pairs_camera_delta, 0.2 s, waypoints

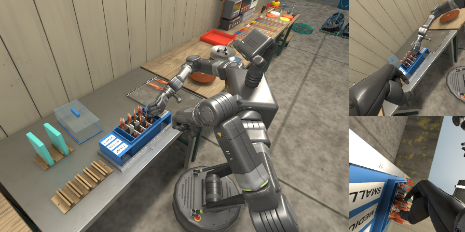R -146 -15 1098, -89 41 18, 16 67 -72, 16, tips 14 21 125, 16 60 125, 7 44 67, -10 41 60, -21 40 54. L 45 58 703, -7 73 68, 57 59 -57, 9, tips 15 -30 124, 16 -65 126, 6 -43 74, -10 -40 66, -21 -40 59. Base. Camera 1753, 7 -73 -68

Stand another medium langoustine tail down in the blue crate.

R: position x=+0 y=+1 z=-2 rotation rx=-0.1 ry=+0.3 rz=+0.3 thumb thumb_x=+0 thumb_y=+0 thumb_z=+0 index index_x=+0 index_y=+0 index_z=+0 middle middle_x=+0 middle_y=+0 middle_z=+0 ring ring_x=+0 ring_y=+0 ring_z=+0 little little_x=+0 little_y=+1 little_z=-1 | L: position x=+0 y=+0 z=+0 rotation rx=-0.3 ry=+0.1 rz=+0.6 grip=+1 thumb thumb_x=+0 thumb_y=+0 thumb_z=+0 index index_x=+1 index_y=+0 index_z=+0 middle middle_x=+0 middle_y=+0 middle_z=+0 ring ring_x=+0 ring_y=-1 ring_z=+0 little little_x=+0 little_y=+0 little_z=-1 | base forward=+0 left=+0 turn_left=+0.0
